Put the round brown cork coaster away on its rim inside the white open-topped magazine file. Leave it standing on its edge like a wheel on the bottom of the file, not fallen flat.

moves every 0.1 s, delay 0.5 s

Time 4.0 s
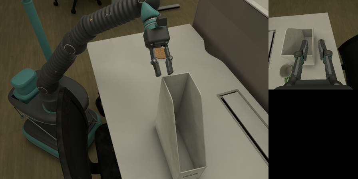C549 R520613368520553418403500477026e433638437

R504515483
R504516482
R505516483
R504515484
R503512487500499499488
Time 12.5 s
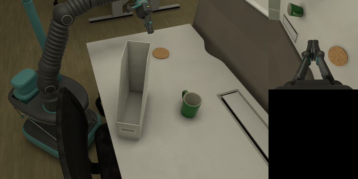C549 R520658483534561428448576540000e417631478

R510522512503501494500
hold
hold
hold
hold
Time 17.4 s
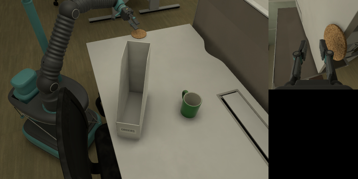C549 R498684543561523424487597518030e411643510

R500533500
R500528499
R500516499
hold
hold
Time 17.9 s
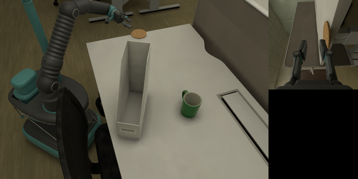C549 R490692552566500425500600500030e409650519

R500500500
hold
hold
hold
R500500500
hold
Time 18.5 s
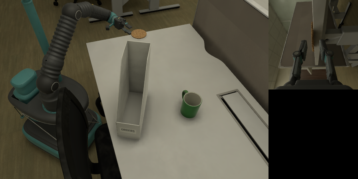C549 R490700552566500425500600500030e411652522

hold
R505500494
R510499488
R512499486
R510499488
R506499492500501501500
hold
R500500500500500500500
R500500500500500500470
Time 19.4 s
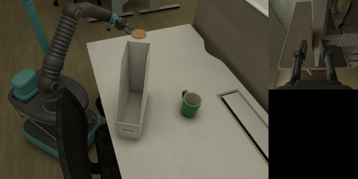C549 R493700548566499425500600500030e412652520

hold
hold
hold
hold
hold
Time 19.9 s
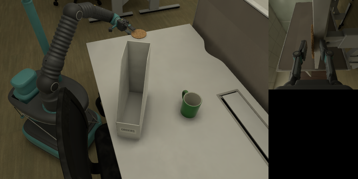C549 R495700546566500425500600500030e413651519

hold
hold
hold
hold
R500489500
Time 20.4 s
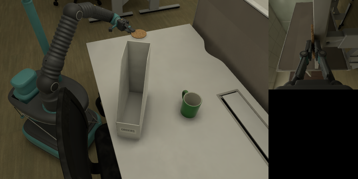C549 R495700546566500425500600500005e413651519

R500477498501499499500
R502466492504498497500
R505462484506496495500
R508461475510494492500
R509463468513493490500
R510464465514492490500
R510465465514492489500
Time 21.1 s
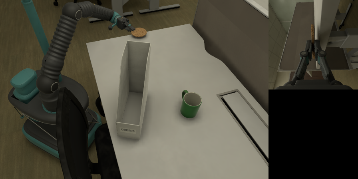C549 R495693545566500425500600501005e411647515

R509466465514493489500
R509467465515494489500
R508467465515494489500
R508468465515494490500
R508468465515494490500
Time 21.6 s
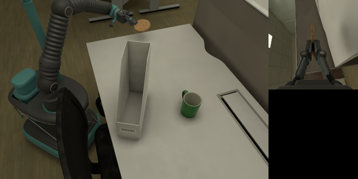C549 R500673530575504434515596523005e403631494

R508469465515495489500
R507471465516496489500
R506471465516496490500
R505472465516496490500
R505473465516497490500
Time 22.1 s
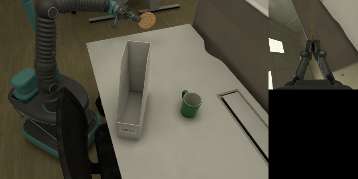C549 R505656511583505445529581550005e393622474

R505474465516497490500
R505475465517498490500
R504476466517498491500
R504477466517498491500
R503478466517499491500
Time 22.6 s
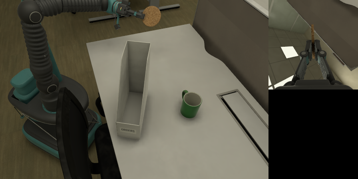C549 R508640492588503453537556574005e382619460

R503479466517499492500
R502480466518499492500
R501481466518500492500
R501483467518501493500
R501484467518501493500
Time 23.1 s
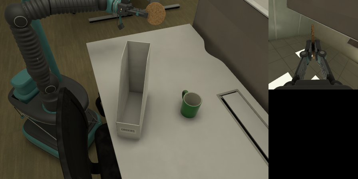C549 R511627474590502457541523588005e373618453

R500484467518501493500
R499486467518501494500
R499488467518502495500
R499488468519502495500
R498489469519502495500
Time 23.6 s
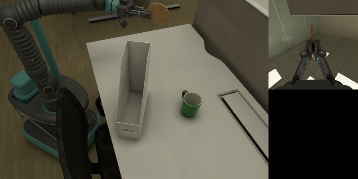C549 R512617455591504459542487590005e367618452

R498491469518502496500
R497492469518503497500
R497493470519503497500
R496494471519503497500
R496496470519503498500
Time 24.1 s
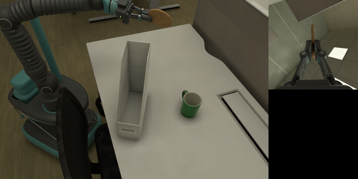C549 R512610438590509458540452578005e364618453

R496497471519503498500
R496498472519503498500
R495499473519503499500
R494500473519504500500
R494501473519504500500
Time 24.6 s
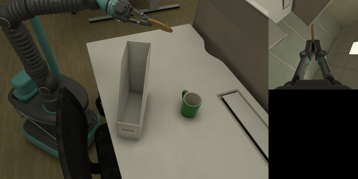C549 R511607421589518459540427555005e365618455

R494502474520503500500
R493503475520503501500
R493503475519503502500
R493505475519504502500
R493505476519504502500
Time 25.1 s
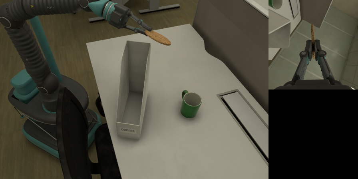C549 R508606406587531462541412523005e370618455

R492506477518503502500
R492507477518503503500
R492507477519503503500
R492509477519503503500
R491509478519502504500
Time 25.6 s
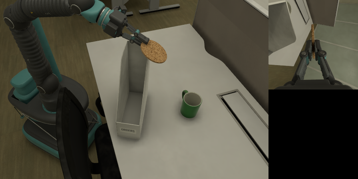C549 R504608393584545471544411487005e377618451

R491510479519502504500
R491511479519503504500
R490511480518503505500
R490512480518502505500
R490512481519501505500
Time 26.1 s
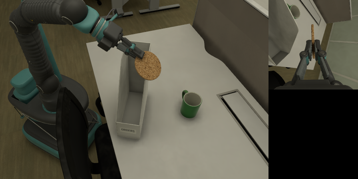C549 R500612380580558485547424455005e386619443

R489513481519501506500
R490513483517501506500
R494508489511501503500
hold
hold
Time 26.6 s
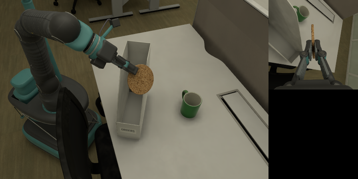C549 R494618370574567503550448431005e394623430

hold
R495506493507500503500
R491512485515501505500
R489516481519501506500
R488515483519501507500
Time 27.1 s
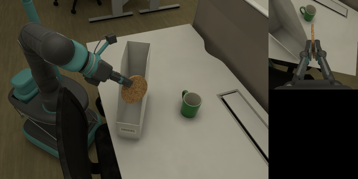C549 R491622364570569516551467421005e398626422

R488516483519501507500
R489516484517500506500
R493510491511500504500
hold
hold
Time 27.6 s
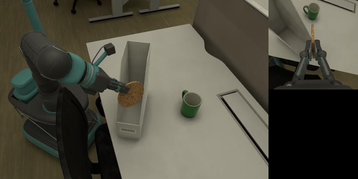C549 R487627358566569530552488415005e402632410

R500500500
R500501500499499500500
R502506503498497502500
R505513508497496504500
R508521513495493506500
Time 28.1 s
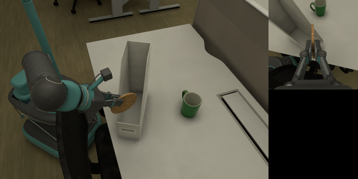C549 R484632353561567543551509415005e405638401

R510527516494491508500
R511531517493490509500
R511532518492490510500
R510532517492491510500
R510531515493493509500
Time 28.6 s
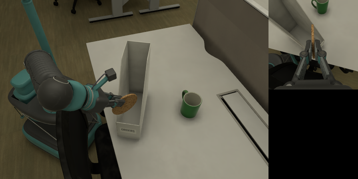C549 R485637356554572544556508418005e406637403

R507528510494498508500
R504525505494502508500
R502523501495506507500
R501522499495509506500
R500522497495510505500
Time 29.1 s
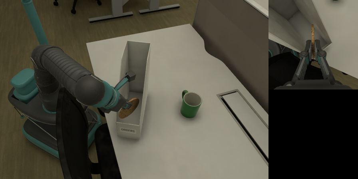C549 R491654365534585541568508427005e412635410

R501521497496510505500
R500517497497509505500
R500512498497507504500
R500506499
hold
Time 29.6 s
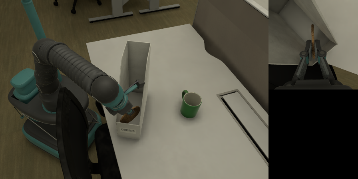C549 R493667366526592529558509419005e411632416

hold
hold
R501502499499501501500
R503505498
R503506498
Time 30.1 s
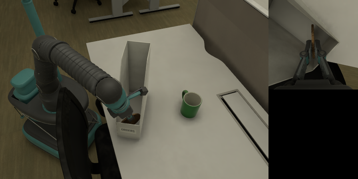C549 R493673365524594523550509414005e410631418

R502504498500500501500
R501502499
hold
hold
R500500500500500500510
R500500500500500500507
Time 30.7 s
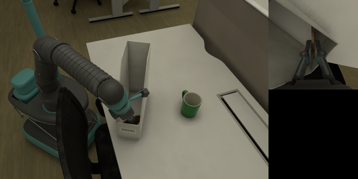C549 R494675364523595522549509413005e411632417

hold
hold
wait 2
R499496499
R497490498
R496484497
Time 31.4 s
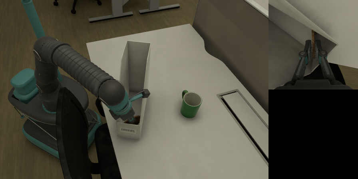C549 R494675364522595522549509413013e412632417

R497481497
R497481498501498499500
R498481500502495497500
R498479503503491495500
R499478505505488493500
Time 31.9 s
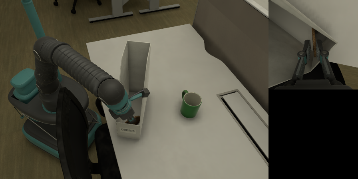C549 R493672363522595522549509413013e412633416

R497474504507488491500
R493467501508491489500
R486463496509497488500
R481463490509505488500
R479463486509510488540
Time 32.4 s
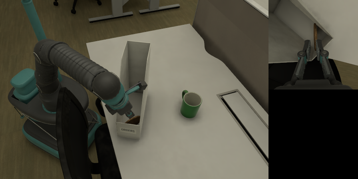C549 R492661363525593528557509419013e413634413

R478463485509512488540
R480467485509511490540
R483472488507510491540
R489482492505507494540
R495491497502503497540
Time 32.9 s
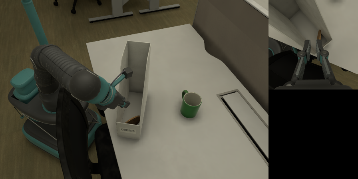C549 R485643361542581542563507423013e407635407

R500499499501500500540
R500500500500500500540
R500501500500500500538
R500500500
hold
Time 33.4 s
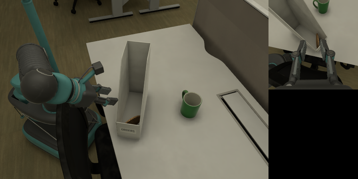C549 R477629355561568542550508414052e400633406

hold
hold
R504489512500504499460
R509477524499508498460
R511468535499511497460
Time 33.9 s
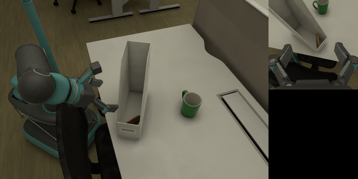C549 R477629355560567542551509414096e400634406

R514469537499513496500
R515470542499514495460
R516473543499515496460
R517478545499516496479
R518483547498516495500
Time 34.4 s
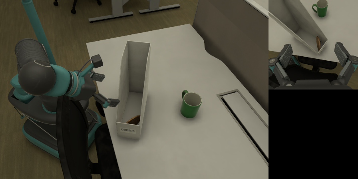C549 R479623362565567537544507410092e397628415

R518489549498516495500
R519495549499516495500
R520502548499516496500
R519507547499516496500
R517510542499514496500
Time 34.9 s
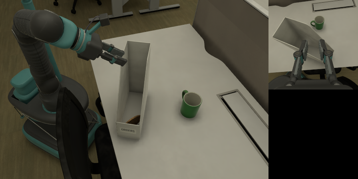C549 R488609385577562517519503402026e386620440

R514511534499511497500
R509508519499506498500
hold
R500501500
hold
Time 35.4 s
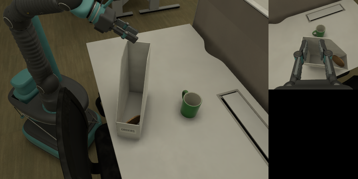C549 R498609410583555491489501401026e371618455

hold
hold
R502505499
R504512499
R507518498
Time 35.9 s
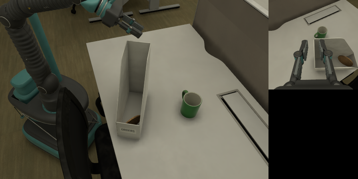C549 R501611417583553484482500402026e369618455

R508521498
R508522498500501500500
R507520498500501500488
R505516499
R504514499
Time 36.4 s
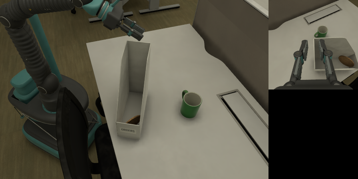C549 R503616417583553484482500402026e369618455

R503511499
R503509499
R502505499
hold
R500500500
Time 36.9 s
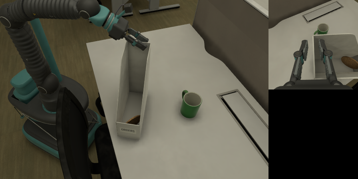C549 R506626416583553484481500402026e369618455

R500500500500500500486
hold
hold
hold
hold
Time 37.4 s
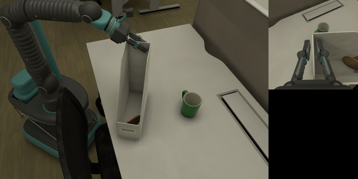C549 R507628416583553484481500402014e369618455

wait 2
R500499500
R500498500
R499497500
R499496500
R500495500
R500495500
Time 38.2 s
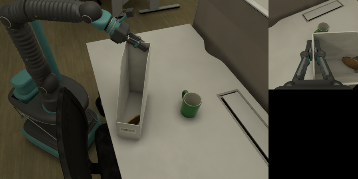C549 R507628416583553484481500402003e369618455

R500495500
R499496500
hold
hold
R500499500
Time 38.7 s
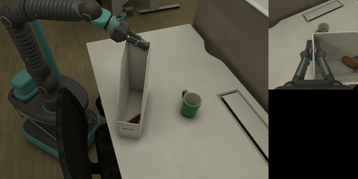C549 R507627416583553484481501402003e370618455

hold
R501499498
R502498495499499501500
R505498492499497501500
R506498490499497500500
R508499487499497500500
R510498485499496500500
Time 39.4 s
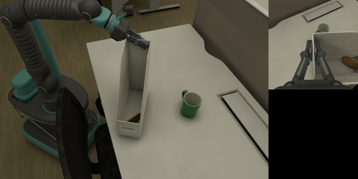C549 R507626415583553484481501402003e370618455

R513499481499495500500
R514499479499494500500
R515499477499494500500
R516500476499493500500
R516500476499493500500
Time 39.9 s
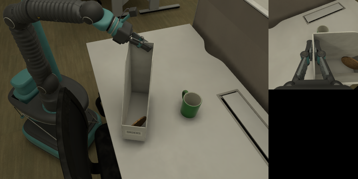C549 R511625410584553489487500401003e377618452

R516500476499494500500
R515499476499494500500
R516500476499493500500
R516499476499493500500
R516500476499494500500
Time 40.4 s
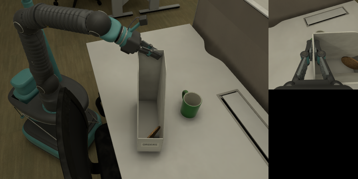C549 R520625397585553500500501400003e390620444

R515499478499494500500
R514500480499494500500
R512500482499495500500
R509501484499496499500
R507502489499497499500
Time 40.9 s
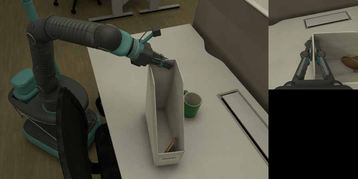C549 R529625385584553511512500401003e405626431

R506502491499497500500
R505503493499498500500
R503504494
R501502498
R501501499499499500500
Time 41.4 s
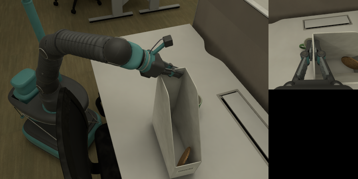C549 R535626376583553518521500402003e417634420

R500501500
R500502500
hold
R500501500
R500502500
